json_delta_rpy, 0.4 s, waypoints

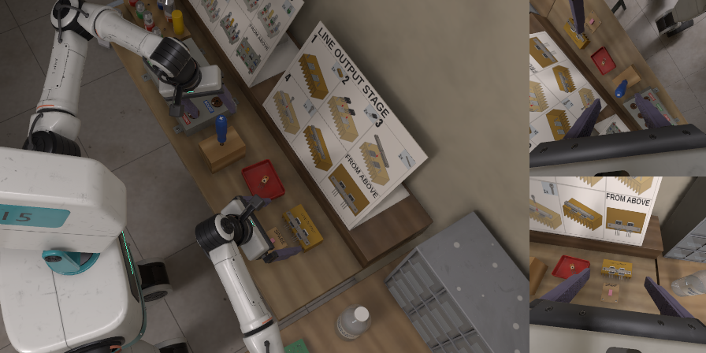R 484 13 142, 63 13 -77, 21 -98 0, 128. L 409 297 262, 30 4 -95, -91 30 -27, 80. Base. Camera 258 -380 1415, 17 38 -91, 95 -32 4

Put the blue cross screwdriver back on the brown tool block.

{"right": {"position": {"x": -0.1, "y": 0.0, "z": 0.1}}, "left": {"position": {"x": -9.9, "y": -1.4, "z": 19.8}, "rotation": {"roll": 1.9, "pitch": -10.6, "yaw": -0.2}}, "base": {"forward": -0.2, "left": 0.0, "turn_left": 0.0}}
